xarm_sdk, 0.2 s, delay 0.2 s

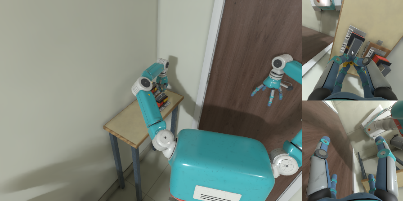R 416 -246 307, 0 0 -100, 0 100 0, 126, tips 0 -73 123, 72 0 123, 0 72 123, -72 0 123. L 566 374 143, 0 0 -100, -69 73 0, 10, tips 0 6 123, 10 0 123, 0 -17 123, -13 0 122. Base. Camera -582 185 986, 76 18 -63, 22 -97 0
right.set_servo_cartesian([415.8, -245.5, 307.2, 179.9, -0.1, -180.0])
right.set_gripper_position(850)
right.move_thumb(0.0, -72.6, 123.2)
right.move_index(72.4, 0.0, 123.3)
right.move_middle(0.0, 72.4, 123.3)
right.move_ring(-72.4, 0.0, 123.3)
left.set_servo_cartesian([566.4, 373.8, 143.3, 179.9, -0.1, -136.5])
left.set_gripper_position(67)
left.move_thumb(0.0, 6.2, 123.0)
left.move_index(10.4, 0.0, 122.9)
left.move_middle(0.0, -17.1, 122.9)
left.move_ring(-12.5, 0.0, 122.2)
base.move(0.0, 0.0, 0.0)

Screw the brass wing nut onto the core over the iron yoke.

right.set_servo_cartesian([415.8, -245.5, 307.1, 179.9, -0.1, -180.0])
left.set_servo_cartesian([564.2, 378.1, 118.9, 179.9, -0.1, -136.5])
left.set_gripper_position(0)
left.move_thumb(0.0, -1.9, 119.1)
left.move_index(0.3, 0.0, 117.7)
left.move_middle(2.0, -5.1, 117.9)
left.move_ring(-6.4, 0.0, 120.0)
